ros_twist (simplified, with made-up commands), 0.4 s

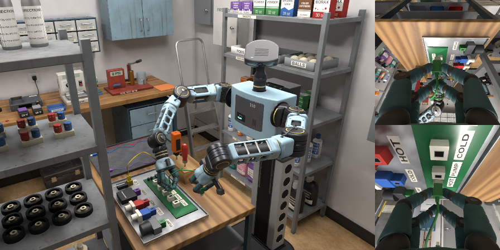R 584 24 91, 4 60 -80, -100 0 -5, 10, tips 20 -12 130, 19 14 129, -19 4 130, -19 -4 130. L 581 243 224, -4 -54 -84, 100 -4 -2, 10, tips 18 12 129, 19 -14 130, -19 -5 130, -19 4 130. Base. Camera 1117 1011 884, -49 -77 -40, -84 54 -2

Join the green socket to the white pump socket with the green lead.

right_twist: {linear: {x: -0.001, y: 0.011, z: -0.034}, angular: {x: 0.00, y: 0.00, z: 0.00}}
right_gripper: {position: 0.000}
right_thumb: {thumb_x: 0.000, thumb_y: 0.000, thumb_z: 0.000}
right_index: {index_x: 0.000, index_y: 0.000, index_z: 0.000}
right_middle: {middle_x: 0.000, middle_y: 0.000, middle_z: 0.000}
right_ring: {ring_x: 0.000, ring_y: 0.000, ring_z: 0.000}
left_twist: {linear: {x: 0.000, y: 0.000, z: 0.000}, angular: {x: 0.00, y: 0.00, z: 0.00}}
left_gripper: {position: 0.000}
left_thumb: {thumb_x: 0.000, thumb_y: 0.000, thumb_z: 0.000}
left_index: {index_x: 0.000, index_y: 0.000, index_z: 0.000}
left_middle: {middle_x: 0.000, middle_y: 0.000, middle_z: 0.000}
left_ring: {ring_x: 0.000, ring_y: 0.000, ring_z: 0.000}
cmd_vel: {linear: {x: 0.000, y: 0.000}, angular: {z: 0.000}}
